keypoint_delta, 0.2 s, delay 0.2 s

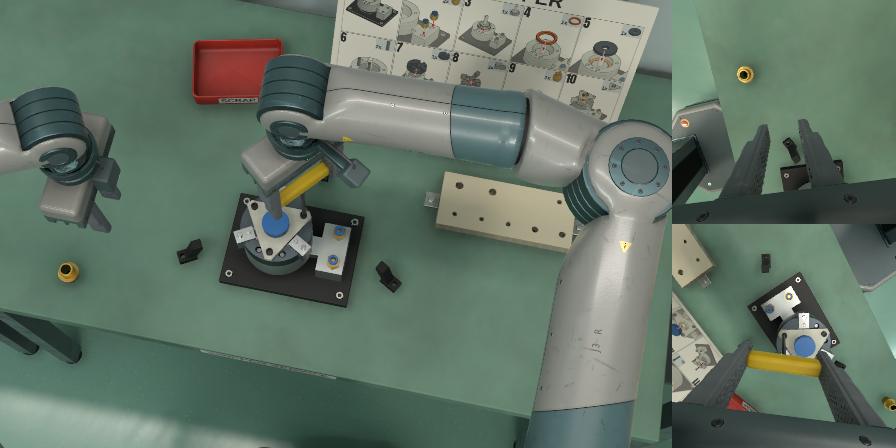R -33 1113 424, 0 100 0, -79 0 -62, 79. L -294 1169 415, 0 100 0, 20 0 98, 36. Base. Camera 1328, 1 95 32, 100 -1 0

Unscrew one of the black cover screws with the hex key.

R500498500506499411493499588 L500500500 B500500500
